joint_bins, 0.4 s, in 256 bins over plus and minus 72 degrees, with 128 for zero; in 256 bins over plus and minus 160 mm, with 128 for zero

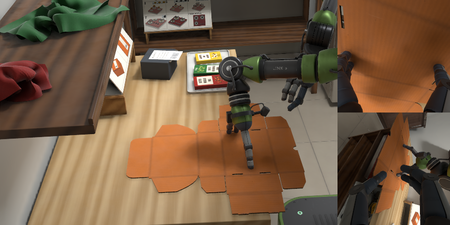R joints -65 -36 110 -8 -51 19, 242 24 69, 58 69 -44, 28 34 90, 30, tips 0 -24 146, 12 23 147, -12 23 147. L joints -20 -2 84 -35 -102 -61, 408 168 5, 1 0 -100, -19 98 -1, 126, tips 0 93 134, 12 -91 136, -12 -91 136. Torso joints 744. Base. Camera 525 1421 912, 6 -85 -52, -100 -2 -8

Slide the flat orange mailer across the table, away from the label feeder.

109 138 108 117 135 154 60 128 128 128 128 128 128 128 128 128 130 128 134 127 123 120 243 128 104 138 128 147 136 128 147 136 128 128 128 128
